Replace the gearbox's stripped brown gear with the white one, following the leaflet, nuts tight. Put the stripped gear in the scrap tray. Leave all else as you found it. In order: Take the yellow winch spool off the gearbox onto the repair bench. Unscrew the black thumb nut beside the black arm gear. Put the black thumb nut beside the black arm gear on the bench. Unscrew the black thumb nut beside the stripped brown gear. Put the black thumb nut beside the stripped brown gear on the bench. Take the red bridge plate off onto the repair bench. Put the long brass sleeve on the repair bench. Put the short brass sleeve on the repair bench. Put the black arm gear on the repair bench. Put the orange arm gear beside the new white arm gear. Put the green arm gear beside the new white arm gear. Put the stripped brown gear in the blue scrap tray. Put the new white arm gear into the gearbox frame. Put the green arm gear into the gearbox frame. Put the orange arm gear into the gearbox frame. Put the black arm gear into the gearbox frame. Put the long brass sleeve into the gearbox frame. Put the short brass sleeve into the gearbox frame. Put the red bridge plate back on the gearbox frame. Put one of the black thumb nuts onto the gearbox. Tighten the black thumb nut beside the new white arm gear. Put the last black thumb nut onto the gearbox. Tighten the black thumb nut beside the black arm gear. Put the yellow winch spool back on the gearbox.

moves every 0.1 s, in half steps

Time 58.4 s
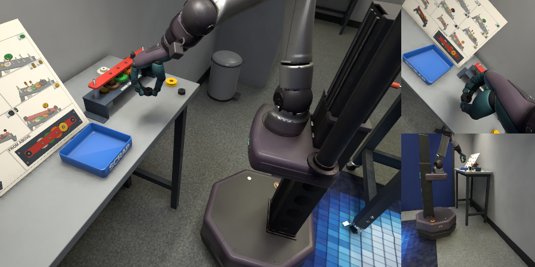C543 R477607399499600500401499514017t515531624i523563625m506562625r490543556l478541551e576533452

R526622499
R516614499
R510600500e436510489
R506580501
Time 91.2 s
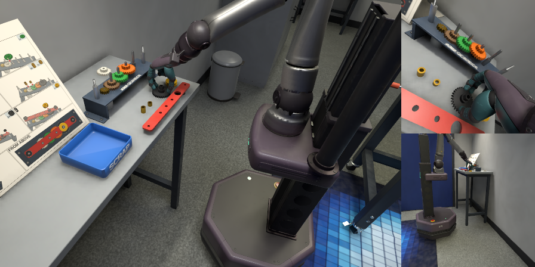C543 R481629442500600500408500539038t515520625i524573625m506573625r490541562l479539558e585528440

Rr500500502l500500501
R509480502r500500502l500500501
R511462502r500500502
R511444502e512508526
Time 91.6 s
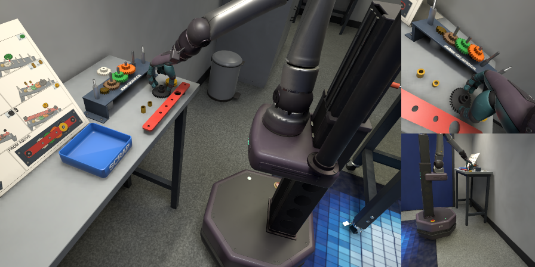C543 R481626442500600500408500539038t515520625i524573625m506573625r490541565l479539559e586528439

R510436500e516510536
R510446500e508510537
R510464500
R512482499
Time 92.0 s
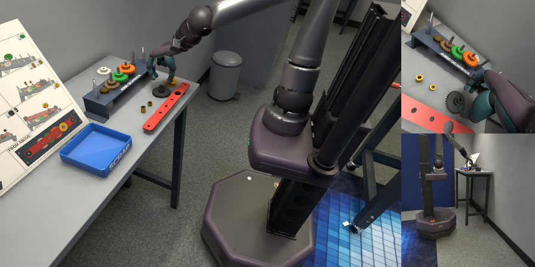C543 R481619442500600500408500539038t515520625i524573625m506573625r490541565l479539560e591529441

hold
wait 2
Ri500501500
Rt500495501i499507502m500493497
Rt499485501i496518502m499482485
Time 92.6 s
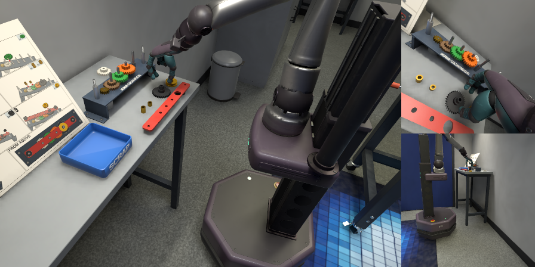C543 R481619442500600500408500539041t515517625i524577627m506570623r490541565l479539560e591529441

Rt500475500i495527500m499472466
Rt500473498i494525497m500477459
Ri494515496m501489466
Ri496506498
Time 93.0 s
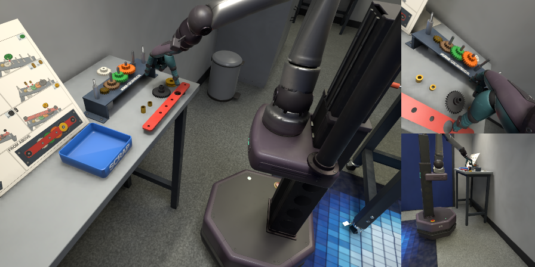C543 R481619442500600500408500539069t515489624i516605624m506543578r490541565l479539560e591529441

Rm501500493
hold
R508486500t500512501i500493501m500500499
R506458501t500516500i500488501
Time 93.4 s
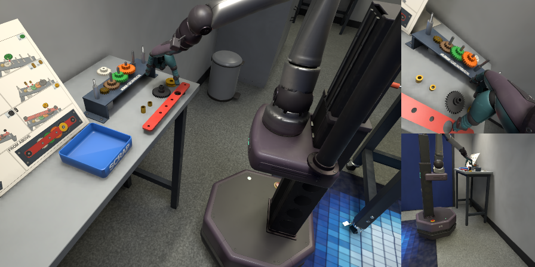C543 R481618442500600500408500539062t515494624i515600626m506543574r490541565l479539560e591529441

R498432502t500515498i500488501
R484416503498496500500t500511492
R472420502498488500500t501512485i500491490
R465440501500474500500t501510486i500490486
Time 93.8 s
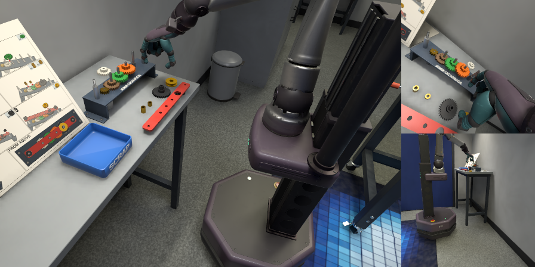C543 R476606442500600500406500535036t516513613i515585622m506543574r490541565l479539560e592530446

R466462503500464500500t501510490i501490483
R466478503500456500500i501491490
R462486504500452500500t500506498i499501502
R454492504500450502500t500501499i499504503
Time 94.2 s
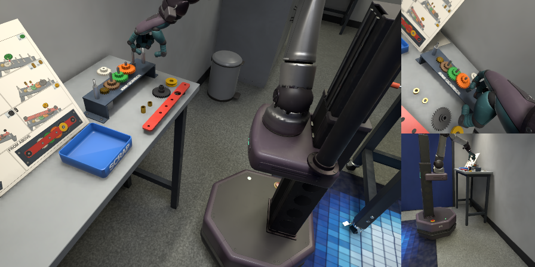C543 R469602442500600500401500511025t516521607i515578612m506543574r490541565l479539560e587535459

R449498502500450502500i501497498
R447502503498452502500t500502499i502491493m500500498r500500499l500501499
R451504502498452500500t500506499i502488494m500500497r500500497l501500497
R456506503498452500500t500499500i500499499m500500499r499500500l501500500
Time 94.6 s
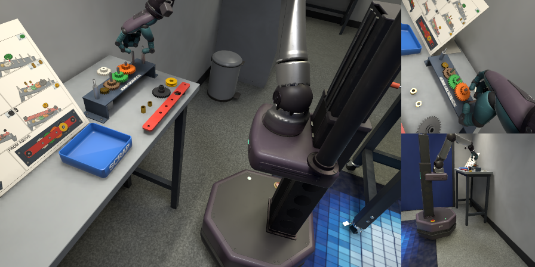C543 R460602443500600500402500483017t516524606i517569606m506543572r490541564l479539558e577545473

R458510503500454500500t500498501m500500502r500500502l500500501
R458518503500464502500r500500502
R460530502500476502500r500500501
R474546501
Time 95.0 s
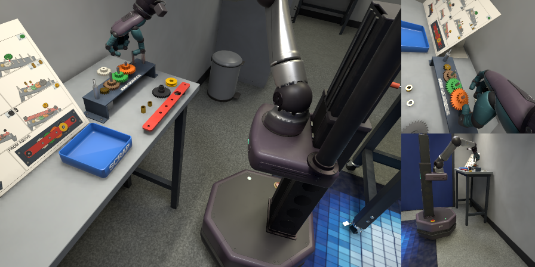C543 R453605443500600500407500464022t516521607i517573607m506543574r490541566l478539559e567555481

R488556501
R498556500
R502546500
R502528500
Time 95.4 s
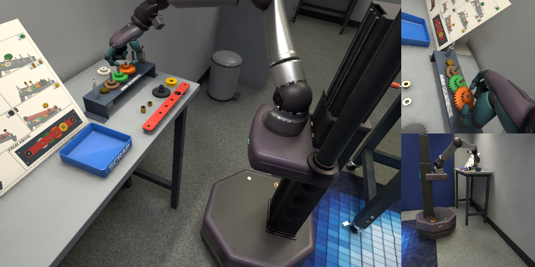C543 R452614443500600500407500463022t516521607i517573607m506543574r490541566l478539560e564558483

hold
R504504499
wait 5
R504498499
hold
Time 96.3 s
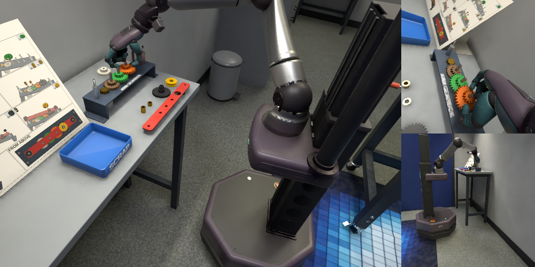C543 R452615443500600500407500463022t516521607i517573607m506543574r490541566l478539560e564558483

hold
R504500499
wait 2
R502500500t501505500i501496501
hold
Ri501495501
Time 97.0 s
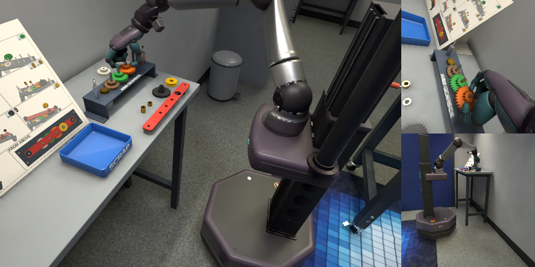C543 R452615443500600500407500463017t517525607i517570608m506543574r490541566l478539560e564558483

R502500502t500502500i500495500
Ri500495500
Rt500502500i500494500
Rt500503500i500494500
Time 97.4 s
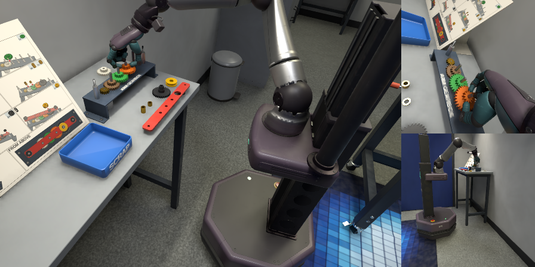C543 R451615443500600500407500463013t517526607i517565609m506543574r490541566l478539560e564558483

Rt500500499i500498499
Rt500502498i501497497m500500498r500500499l501500499
Rt500505497i501495496m500500497r500500497l501500497
R504496499m500500497
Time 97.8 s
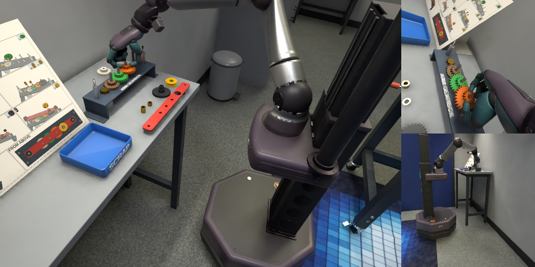C543 R451615443500600500407500463012t517527606i518565608m506543572r490541564l479539558e564558483

R504488499t500503499i501495498m500500497r500500497e471520506
R502472500t500500499i501496498m500500497r500500497l501500498e472516502
R502456500i501497499m500500497l500500498
R504442499i500497499m500500497r500500497l500500498
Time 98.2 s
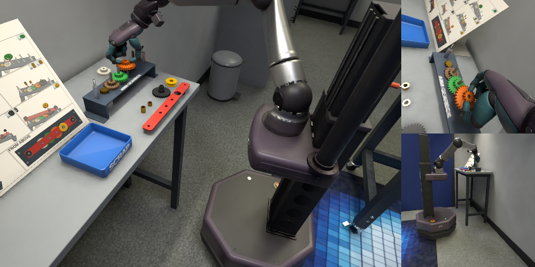C543 R451610443500600500407500463012t518527606i518565608m506543569r490540561l479539555e564558483

R504438501r500501498l500501499
R500444510l500501499
R493454524
R485466544500508500500
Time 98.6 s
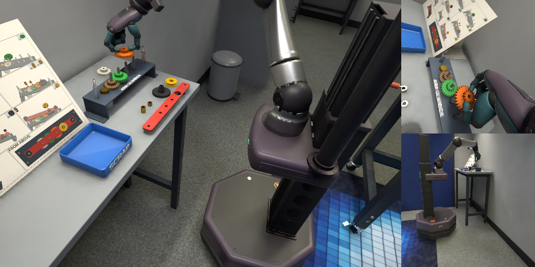C543 R450601445500600500407500463012t518527606i518565608m506543567r490541559l479540554e564556481

R478476562500520500500
R470486582500530500500e460514496
R466494599500536500500e457518499
R462500610500540500500e451524500
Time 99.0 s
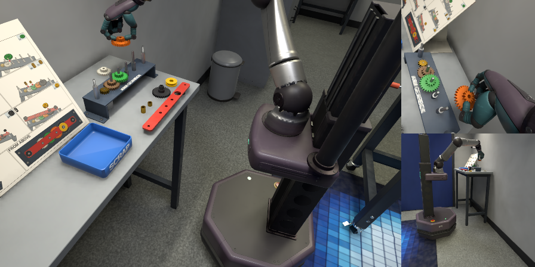C543 R445599459500600500402500479012t518527606i518565608m506543567r490541559l479540554e562556480

R461504615500540500500
R465518604500540502500i501497499
R468536591500538502500t500502499i501496498m500501499r500501499l500501499
R476564570500526502500m500501498r500501498l500501498
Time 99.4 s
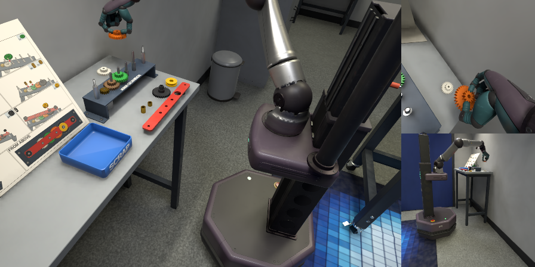C543 R438603476500600499400500501012t518527606i518564608m506544567r490542559l478541553e558558480

R483590555t500503499i501495498m500500497
R489612535m500500497r499501498e461560527
R496620519t499500500i500497499m500500499e463560528
R500612508m500500501r500500501l501500501e466556523
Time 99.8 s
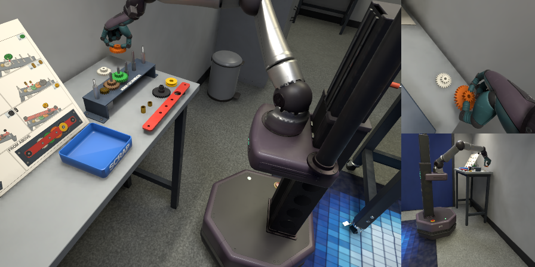C543 R436620482500600499400500505012t518527607i518565608m506544564r490543557l478541552e556563484

R502598502m500500502e467548517
R504576499m500500502r500499502l501499501e468542513
R504556499e469536509
R504532499e470530504
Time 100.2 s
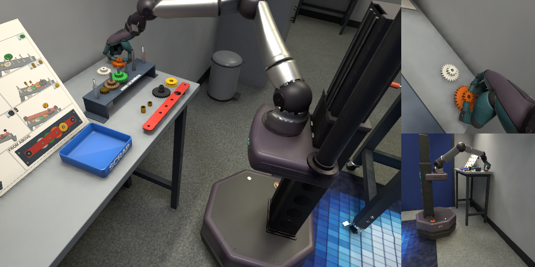C543 R436633482500600499400500505013t517526607i518564608m506544566r490541559l479540553e555568486

Re472524502
hold
hold
hold
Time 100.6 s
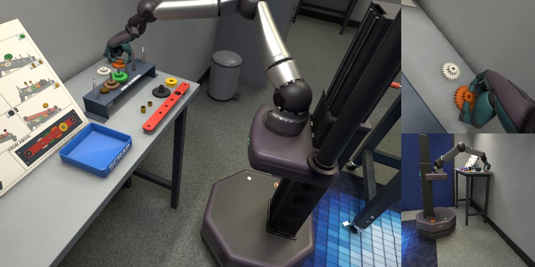C543 R436634482500600499400500505013t517526607i518564608m506544566r490541559l479540553e555568486

Ri500498499m500500501l500500501
Ri500499500m500500501l500500501
Rt500499500i500501500m500500499l500500499
Rt500496500i500503500m500500499l500500499
Rt499494501i499505499
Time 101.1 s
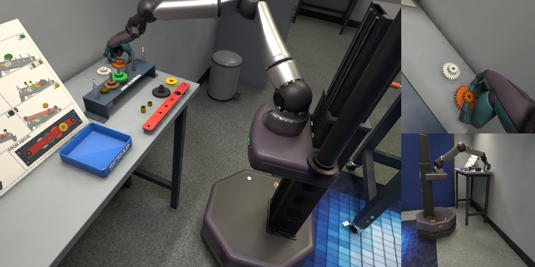C543 R436634482500600499400500505015t517525606i517566608m506544566r490541559l478540553e555568486

Rt499493500i499509500m500499504r500500502l500500502
Rt499497500i499507500m500500506l500500503
Ri500504500m500500506l500500503
Rt500501500m500500504r500500502l500500503
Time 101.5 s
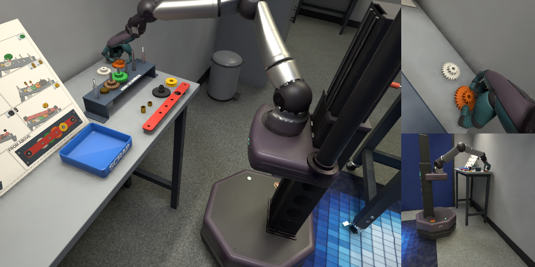C543 R436634482500600499400500505024t516520607i516574608m506544571r490541561l478540556e555568486

Rm500500503r500500502
R502494500r500500502
R504466497r500500502l501500501
R503434495r500500502
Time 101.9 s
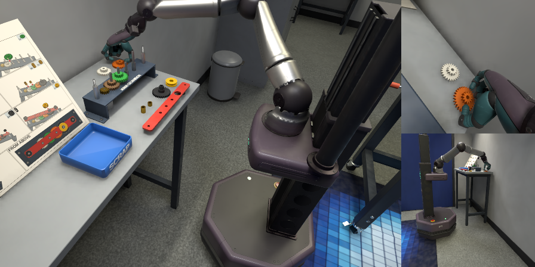C543 R436631482500600499400500504023t516520607i517574608m506544574r490541564l478540558e555568486

R506402489l501500501e480488482
R508386480l500499501e481482475
R514388460500502500500r500499501e482474471
R518402441500504500500l500499501e485468466
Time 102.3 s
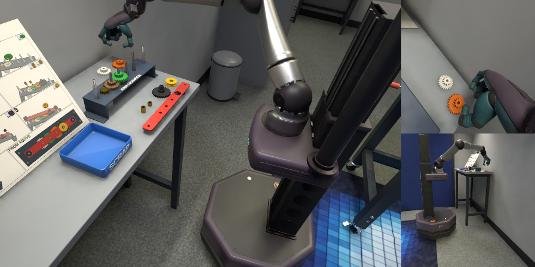C543 R437614478500600500400500505023t516520607i517574608m506544574r490541565l478539559e557562482

R524432417500506500500r500499501e488464464
R528458400500506500500e489464459
R531480385500506500500e491462455
R533492377500506500500e488462451
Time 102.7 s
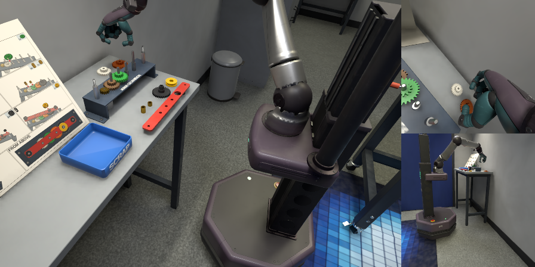C543 R441607462500600500400500509023t516520607i517574608m506544574r490540566l478539560e560552475

R534498372500506500500e485464448
R534504372500508500500e483466446
R535512382e478474452
R530522398500506500500e475482460
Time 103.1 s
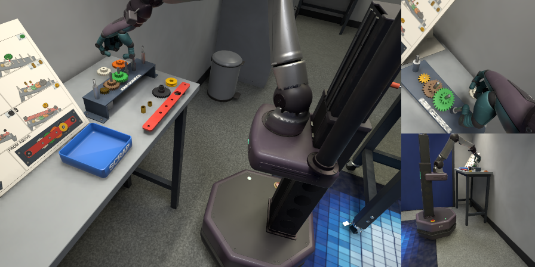C543 R446608441500600500401500512023t516520607i517574608m506544574r490540566l478539560e562544465

R522534428e468498476
R516542458e466510493
R508546482
R505542495
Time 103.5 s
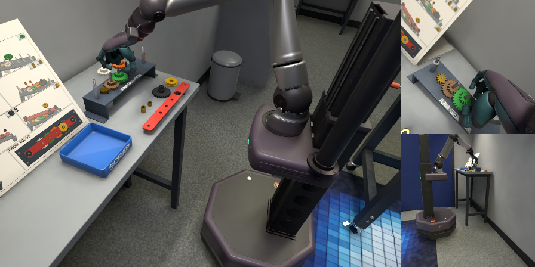C543 R448614434500600500401500514023t516520607i517574608m506544574r490540566l478539560e561541461

R504528499
R504516501
hold
hold
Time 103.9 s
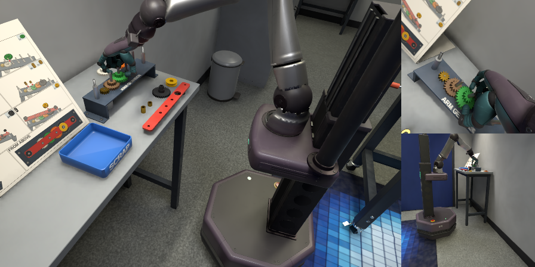C543 R448617434500600500401500514023t516520607i517574608m506544574r490540566l478539560e560542461

hold
Rt501505500i500495500
R504498501
Ri500495500
Ri501495500
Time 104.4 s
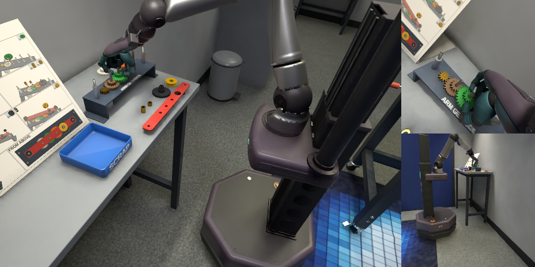C543 R448617434500600500401500514016t517525607i517569608m506544574r490540566l478539560e560542461

Rt500501500i500495500
Rt500501500i500495500
Rt500503500i500495500
Ri500501500
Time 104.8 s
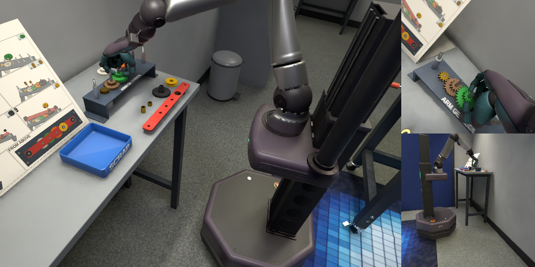C543 R448617434500600500401500514013t517526607i517565608m506544574r490540566l478539560e560542461

Rt500501499i500498499
Rt500503498i501495497m500500497r500500498l501501498
Rt500505498i501493497r500500497
Rm500500497l501501497
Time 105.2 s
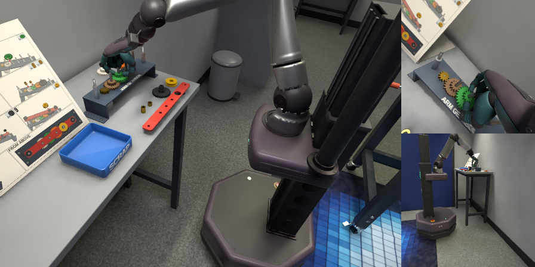C543 R448617434500600500401500514012t517527606i517565608m506544572r490540564l479540558e560542461

Rt501506498i502492497m500500497r500500497
Rm500500497r500500497l500500498
Ri501492497m500500497l500500498
Rt500503498i500494498m500500497r500500497l500500498
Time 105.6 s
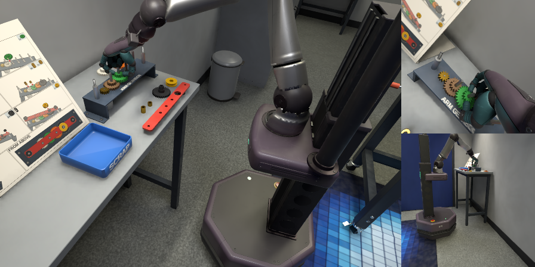C543 R448617434500600500401500514012t517527607i518565608m506544568r490540561l479540555e560542461

Rt500502499i500496499m500500497l500501498
Ri501496498r500501498l500501498
R502498500
R502494500m500500501r500501500
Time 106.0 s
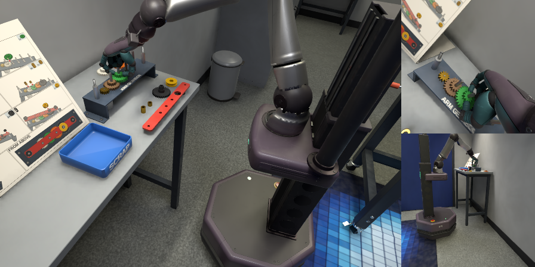C543 R448617434500600500401500514012t518528607i518565608m506544565r490541559l478541553e560542461

R504488499
R504468501
R504446501
R504430501
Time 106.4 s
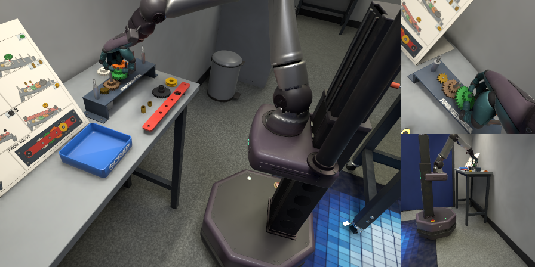C543 R448613434500600500401500514012t518528607i518565608m506544567r490541559l478541553e562541461

R502426502e483510508
R491434506
R472448514
R442464524
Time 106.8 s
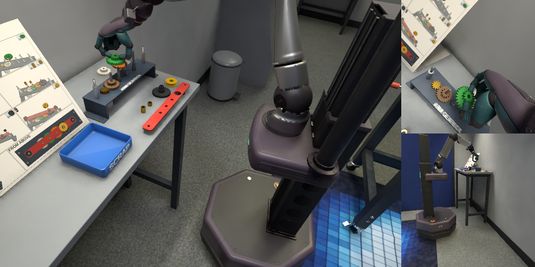C543 R446602435500600500401500514012t518528607i518565608m506544567r490541559l478541553e562541461

R415478534
R400498541e379576517
R400522541e378584513
R416554536500500502500i501495498m500500499r500501500e390584511
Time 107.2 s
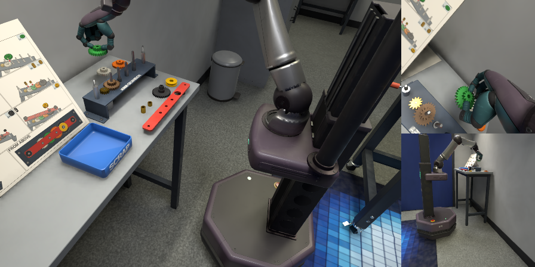C543 R431600441501600500401501513012t518528607i518565608m506544567r490541559l478541553e548549463

R432582529t500503498i501494497r500501499e408580509
R455608520t500504498i501493497m500501498r500501498l500500499e427572511
R474622512t500505498m500501498e442564514
R491622506i501492497m500501498r499501498l500501499e452556514
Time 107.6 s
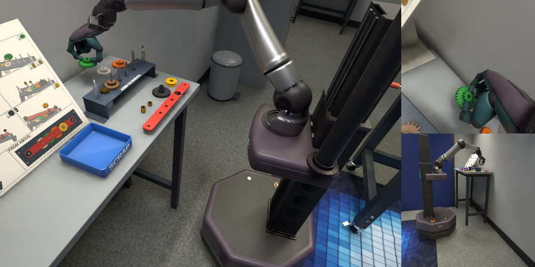C543 R421616445500600500401500514012t518528607i518565608m506545565r490542557l478541552e538558465

R498610502m500500498l500501499e458552513
R502586502t500504498i501493497
R504562499t500502498i501495498
R504536499i501496498m500500502r500500501l501499501
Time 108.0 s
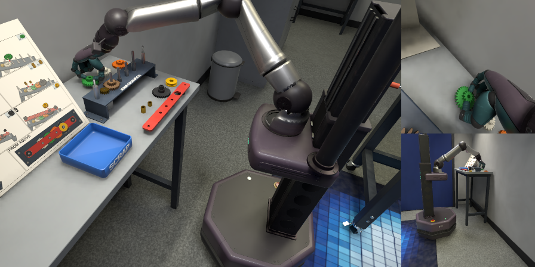C543 R420632445500600500401500514012t518527607i517565608m506545563r489543556l478542551e536562467

Rt499502499r500499502l501499502
Rm500500503
Rr500499502
hold
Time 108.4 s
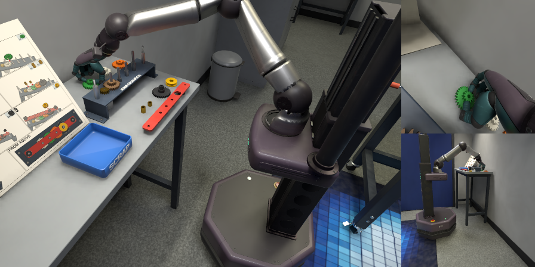C543 R420634445500600500401500514012t517528607i518565608m506545566r490542559l478541553e535562467

hold
Rt500501499i500498499
Rt501500500i500499500r500500499
Rt500498500i500502500
Rt500495500i500504500
Rt498491500i499509500m500499502r500500502l500499501
